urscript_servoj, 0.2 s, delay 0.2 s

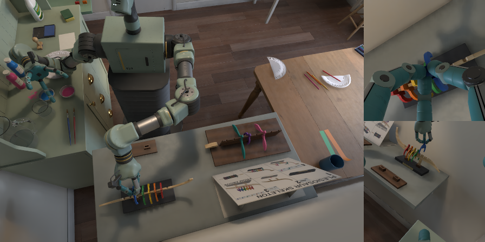R joints -19 40 79 137 -81 91 -127, 266 -362 260, 74 67 -7, 65 -74 -18, 142, tips 0 -82 147, 71 41 147, -71 41 147. L joints 104 6 -96 70 -145 97 -41, 699 17 197, 64 13 -76, 20 -98 0, 3, tips 0 13 146, 3 -4 145, -8 -4 144. Torso joints 374. Base. Camera 796 158 1017, -43 6 -90, 3 100 5
servoj([-0.3366, 0.6944, 1.3788, 2.3848, -1.4120, 1.5883, -2.2185]) # right
rq_move(0) # right
set_thumb([0.000, -0.082, 0.147]) # right
set_index([0.071, 0.041, 0.147]) # right
set_middle([-0.071, 0.041, 0.147]) # right
servoj([1.8131, 0.1043, -1.6735, 1.2303, -2.5249, 1.6935, -0.7126]) # left
rq_move(251) # left
set_thumb([0.000, 0.013, 0.146]) # left
set_index([0.003, -0.004, 0.145]) # left
set_middle([-0.008, -0.004, 0.144]) # left
set_torso([0.374])
set_base([0.000, 0.000, 0.0000])

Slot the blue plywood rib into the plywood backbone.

servoj([-0.3371, 0.6932, 1.3785, 2.3838, -1.4119, 1.5891, -2.2207]) # right
servoj([1.7958, 0.1076, -1.7363, 1.2569, -2.5024, 1.6270, -0.6321]) # left
rq_move(255) # left
set_thumb([0.000, 0.004, 0.141]) # left
set_index([-0.006, 0.003, 0.138]) # left
set_middle([0.000, 0.000, 0.139]) # left
set_base([0.000, 0.000, -0.0002])
